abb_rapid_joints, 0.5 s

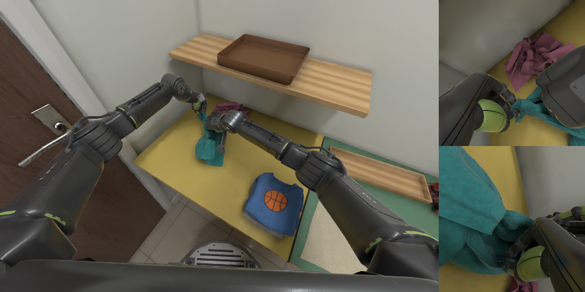R joints 57 7 -70 63 34 -43 -23, 639 31 35, 53 -22 -82, 35 94 -3, 0, tips 14 36 125, 17 50 125, 6 45 63, -10 43 56, -22 42 51. L joints 69 19 -67 53 65 -53 0, 677 114 92, -1 0 -100, -87 49 1, 0, tips 17 -46 123, 21 -61 125, 3 -51 127, -13 -50 122, -28 -51 110. Torso joints 384. Base. Head 2 52. Camera 99 4 605, 61 2 -79, 4 -100 0
T_ROB_R: MoveAbsJ [56.9,7.5,-69.6,62.7,33.6,-42.8,-22.5], vmax, fine, tool0;
T_ROB_R: g_MoveTo 0.0;
T_ROB_R: Set_thumb [14.0,35.9,125.1];
T_ROB_R: Set_index [17.2,50.2,125.3];
T_ROB_R: Set_middle [6.2,45.2,62.7];
T_ROB_R: Set_ring [-10.0,42.8,55.9];
T_ROB_R: Set_little [-21.8,41.7,51.0];
T_ROB_L: MoveAbsJ [69.1,19.3,-67.3,52.7,65.1,-53.0,0.4], vmax, fine, tool0;
T_ROB_L: g_MoveTo 0.0;
T_ROB_L: Set_thumb [17.2,-45.6,123.2];
T_ROB_L: Set_index [20.7,-61.1,124.7];
T_ROB_L: Set_middle [3.1,-51.0,126.7];
T_ROB_L: Set_ring [-12.9,-50.0,122.1];
T_ROB_L: Set_little [-27.7,-51.1,109.5];
Set_torso [384.1];
Set_base [0.0,0.0,0.0];
Set_head [2.3,52.2];

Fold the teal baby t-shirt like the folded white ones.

T_ROB_R: MoveAbsJ [55.7,9.5,-65.9,71.2,28.5,-52.9,-10.4], vmax, fine, tool0;
T_ROB_R: Set_thumb [16.7,57.1,117.4];
T_ROB_R: Set_index [20.1,31.0,116.8];
T_ROB_R: Set_middle [6.2,45.2,62.6];
T_ROB_R: Set_ring [-10.1,43.0,55.7];
T_ROB_R: Set_little [-21.1,41.0,51.1];
T_ROB_L: Set_thumb [17.2,-59.0,117.3];
T_ROB_L: Set_index [20.2,-53.5,122.3];
T_ROB_L: Set_middle [4.4,-43.1,122.8];
T_ROB_L: Set_ring [-12.9,-50.1,122.1];
T_ROB_L: Set_little [-27.7,-51.7,109.5];
Set_base [0.1,0.0,0.0];
Set_head [2.4,52.3];
